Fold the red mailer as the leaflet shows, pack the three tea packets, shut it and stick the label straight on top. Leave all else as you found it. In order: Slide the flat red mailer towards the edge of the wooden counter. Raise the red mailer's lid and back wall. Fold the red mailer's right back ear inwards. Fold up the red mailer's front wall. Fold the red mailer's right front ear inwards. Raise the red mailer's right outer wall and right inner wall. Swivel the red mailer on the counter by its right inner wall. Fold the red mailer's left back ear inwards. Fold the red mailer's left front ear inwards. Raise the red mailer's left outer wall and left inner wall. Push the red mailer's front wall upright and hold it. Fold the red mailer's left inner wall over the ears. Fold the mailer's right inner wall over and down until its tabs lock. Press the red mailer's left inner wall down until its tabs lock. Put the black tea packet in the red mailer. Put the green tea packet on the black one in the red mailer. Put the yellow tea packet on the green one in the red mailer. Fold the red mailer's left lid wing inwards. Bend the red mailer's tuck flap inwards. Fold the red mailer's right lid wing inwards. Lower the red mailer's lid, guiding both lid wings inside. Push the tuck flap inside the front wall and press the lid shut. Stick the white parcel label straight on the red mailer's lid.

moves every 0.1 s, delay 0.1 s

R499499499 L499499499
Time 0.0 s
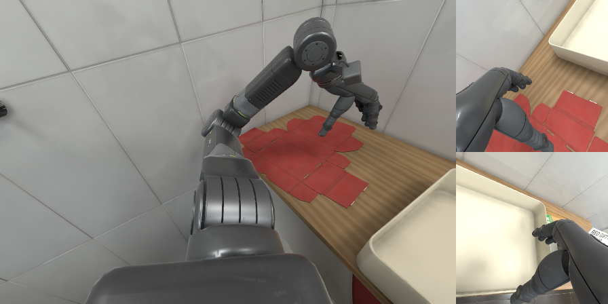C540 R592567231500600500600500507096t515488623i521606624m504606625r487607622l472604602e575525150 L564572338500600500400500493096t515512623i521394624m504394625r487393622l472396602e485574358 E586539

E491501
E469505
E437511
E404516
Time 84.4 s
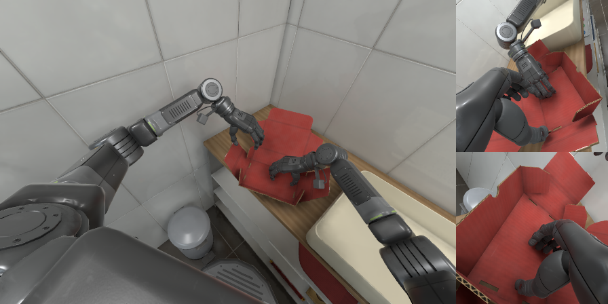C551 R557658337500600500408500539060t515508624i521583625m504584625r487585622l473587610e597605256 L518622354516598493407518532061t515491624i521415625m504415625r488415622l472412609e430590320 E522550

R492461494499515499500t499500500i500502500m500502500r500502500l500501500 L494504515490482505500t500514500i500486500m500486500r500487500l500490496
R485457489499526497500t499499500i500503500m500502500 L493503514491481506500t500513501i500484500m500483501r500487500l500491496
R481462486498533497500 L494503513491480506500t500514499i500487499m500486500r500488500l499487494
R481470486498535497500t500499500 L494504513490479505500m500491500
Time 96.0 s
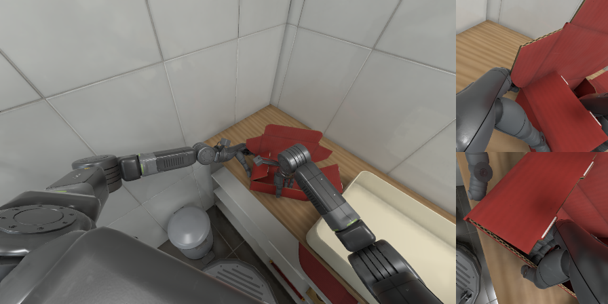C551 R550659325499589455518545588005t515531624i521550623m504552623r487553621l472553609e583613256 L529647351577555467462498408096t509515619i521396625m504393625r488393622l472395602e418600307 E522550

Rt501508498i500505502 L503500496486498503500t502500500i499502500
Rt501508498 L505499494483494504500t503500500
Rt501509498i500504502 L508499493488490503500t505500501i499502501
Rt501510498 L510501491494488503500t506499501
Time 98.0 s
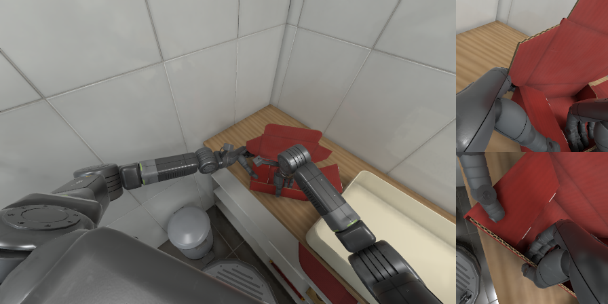C551 R550659325499590456518544588003t515534623i521551623m504553623r487553621l472553609e583614256 L531648350581554475472498404096t524516621i521396624m504394625r488394622l472395602e418605304 E522550

Lt482493501
Lt481491501
Lt480489502
Lt478487501i502508502
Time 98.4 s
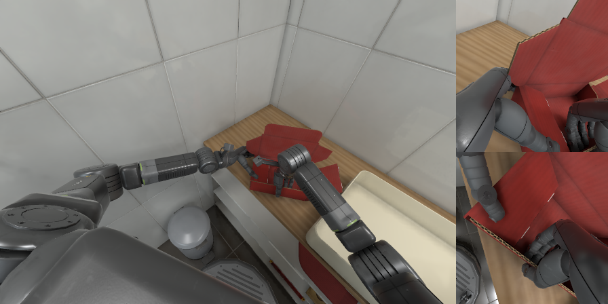C551 R550659325499590456518544588003t515534623i521551623m504553623r487553621l472553609e583614256 L531648350581554475472497404096t524515622i521395624m504394625r488393622l472395602e418605304 E522550

Lt477486501i501509502
Lt477484501i501511503
Lt477484501i501513504
L498507501t476484501i501515504
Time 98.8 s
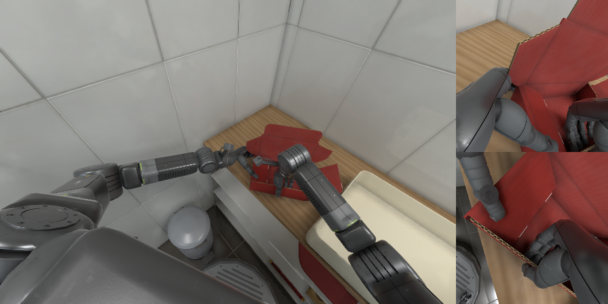C551 R550659325499590456518544588003t515534623i521551623m504553623r487553621l472553609e583614256 L531648349581553475472497404096t522513622i521395624m504394625r488393622l472395602e418605304 E522550

Lt475483501i501514504
Lt474484500i501514503
Lt473483499
Lt472484499
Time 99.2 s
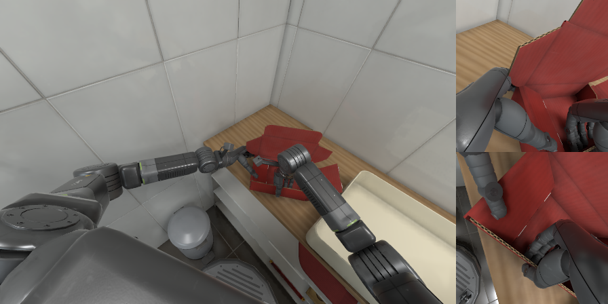C551 R550659325499590456518544588003t515534623i521551623m504553623r487553621l472553609e583614256 L531647350581553475472496404096t520511624i521397625m504394625r488393622l472395602e417604304 E522550

Lt473484499i501513503
Li501514504
Lt475485499
Lt475486499i502513503
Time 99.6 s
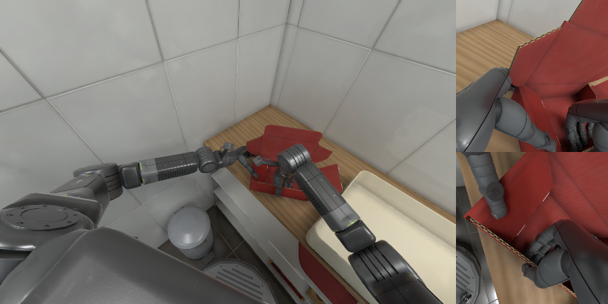C551 R550659325499590456518544588003t515534623i521551623m504553623r487553621l472553609e583614256 L531647350581553475473496404096t519510624i521395624m504394625r488393622l472395602e417604304 E522550

hold
Lt476487499
hold
R500501499499499500500t500505499i500502501m500502501 Li502513503
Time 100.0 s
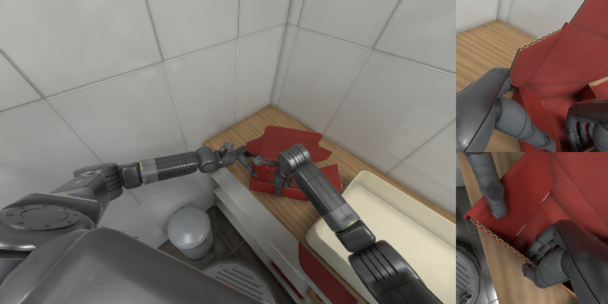C551 R550659325499590456518544588003t515534623i521551623m504553623r487553621l472553609e583614256 L531647350581553475472496404096t519510624i521397625m504394625r488393622l472395602e417604304 E522550

R500492497500498500500t500501500i500501500m500501500 Lt477488499
R501480496503497499500t500498500r500501500l500501500e510496499 Lt477489499
R501468495508496499500t500497500i500500499m500501499r500502500l500502500e519492497 Lt478489499
R502462493513494498500t500497500i500501500m500502500r500503500l500503500e524492493 Li500512503
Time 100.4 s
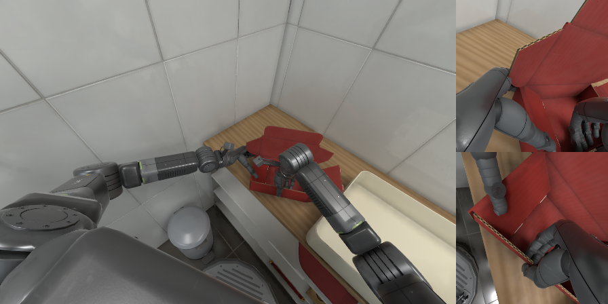C551 R550652323502592461515538591005t515533623i521553623m504554623r487554621l472554609e588612254 L531647349580553474472496404096t519511623i523399625m504394625r488393622l472395602e417604304 E522550

R504460492517493498500t500497500i500503500m500503500r500504500l500504500 Lt479489500i499511503
R510463492518490498500t500492500i500511501m500512501r500508500l500507500
R520473495517484497500t500486501i500518502m500516502r500519500l500519500 Lt481488500i498510502
R529483499516480496500t500482501i500520502m500519502r500523501l500520501
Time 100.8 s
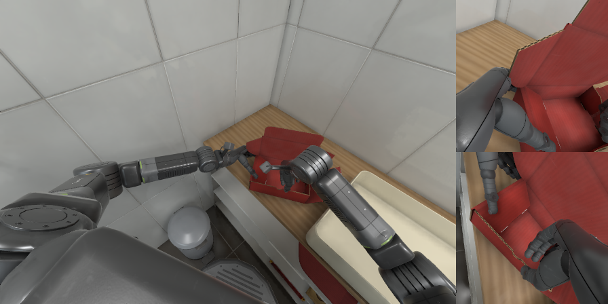C551 R555638322510599487500513599024t515525624i521563624m504564624r487563621l472563610e600610247 L531647349580554474471497404096t518513623i523398626m504394625r488393622l472395602e417604305 E522550

R535490501515477496500i500517501m500515501 Lt480488500i498510502
R537493501514476496500t500493500i500511500m500511500r500510500l501511499
R539495501515475496500l500508499 L496510500503501501500
R538495502515474496500
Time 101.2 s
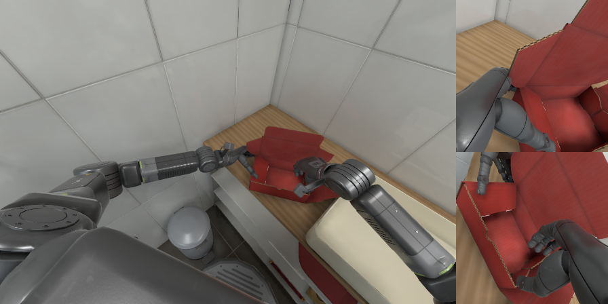C551 R568635323516598509470496595052t515513624i521580625m504580625r487581622l473580610e611606236 L531647349580554474471497404096t518512623i521399625m504394625r488393622l472395602e417604305 E522550

R538495502514474495500 Lt481489500i499510502
R537495503514476496500
R536495506513478496500 Lt482489500
R530496511511483497500
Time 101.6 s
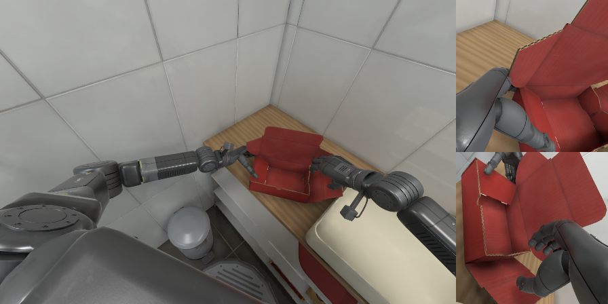C551 R586633326513592537435480573054t515512624i521581625m504581625r487582621l472584609e626592220 L531647349580553474471497404096t518512623i520399625m504394625r488393622l472395602e417603305 E522550

R519498519507489498500
R510500525504494499500 Lt483490500
R504500530 Lt483490500
R505499518l499500500 Lt483490500
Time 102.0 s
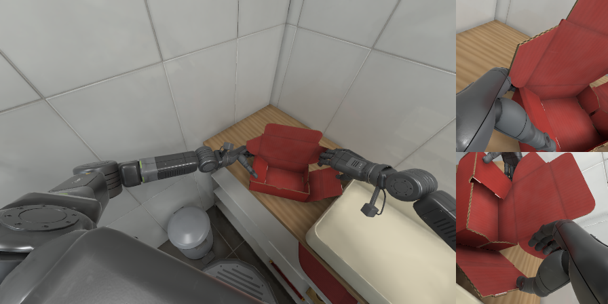C551 R592632336510589545427476564054t515512624i521581625m504581625r487582621l474583609e626591226 L531647350580553474471497404096t519512623i519398625m504394625r488393622l472395602e417603305 E522550

R512496491 Lt484490500i501511502
R521494472498498500500 Li502509502
R526494468494494500500l498501500 Lt485492500
R528495475490489501500 Lt488494500
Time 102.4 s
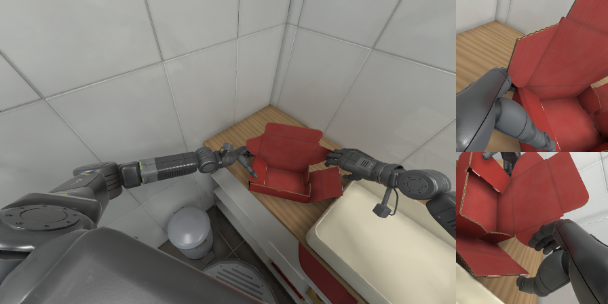C551 R600631328509590542424478562054t515512624i521581625m504581625r487582621l472584609e629587219 L531648349580553474471497404096t518509624i521401626m504394625r488393622l472395602e417604305 E522550

R530495484486484501500l500500499 Lt490496500
R531495489483480501500l501500500 Lt491497500
R532494491482478502500 Lt492497499i499508502
R532494491482478502500 Lt493498499
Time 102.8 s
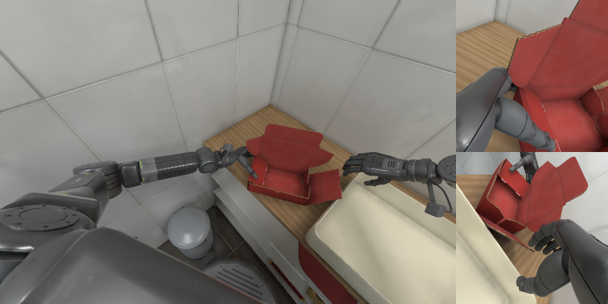C551 R613629322498597523411488543054t515512624i521581625m504581625r487582621l473584609e629583227 L531648349580554474471498404096t519510624i522403626m504394625r488393622l472395602e417603305 E522550

R531495491482479501500 Lt494498499
R524495492485483501500 Lt495498500i498507501
R511496495491491500500 Lt491497500i498506501
Lt492497500i498505501
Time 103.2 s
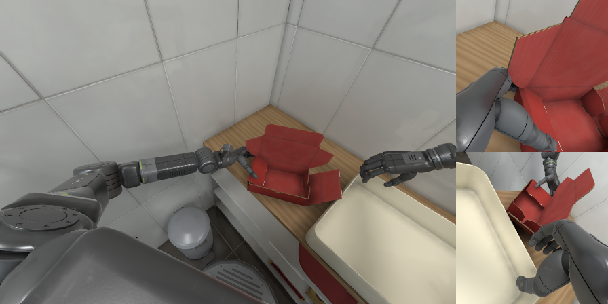C551 R623628318492600503403492523054t515512624i521581625m504581625r487582621l473584609e625578243 L531648349580554474471499404096t521511623i521404627m504394625r488393622l472395602e417604304 E522550

Li499503500
hold
R500499500 Li499504501
Li499505501
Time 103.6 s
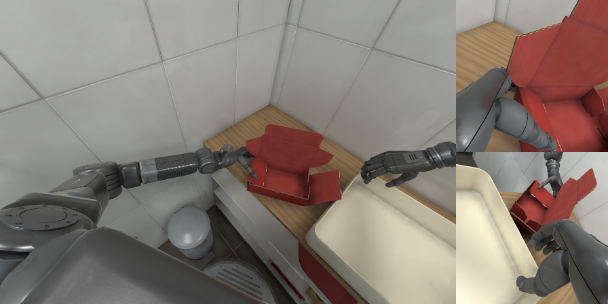C551 R623628318493600502403493523054t515512624i521581625m504581625r487582621l473584609e625578244 L531648349580554474470498404096t521510623i521404626m504394625r488393622l472395602e417604304 E522550

hold
Li500504501
Li500504501
hold
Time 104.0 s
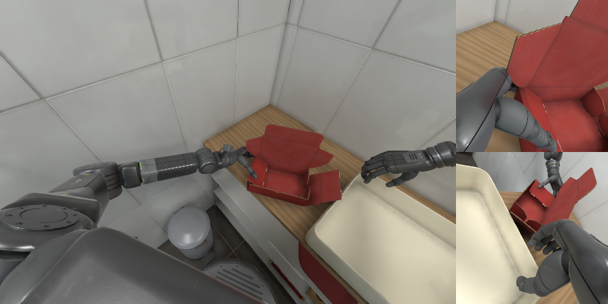C551 R623628318493600502403493523054t515512624i521581625m504581625r487582621l473584609e625578244 L531648349580554474471499404096t521511623i521403627m504394625r488393622l472395602e417604304 E522550

Ri500501500 Li500503500
Rt500496501i501506501m500503500r500497499l500499500 Li499502500
Rt500487501i501514501m500510501r501482492l501487499
Rt500481500i502517501m501519501r502461470l504466489 Li499503501
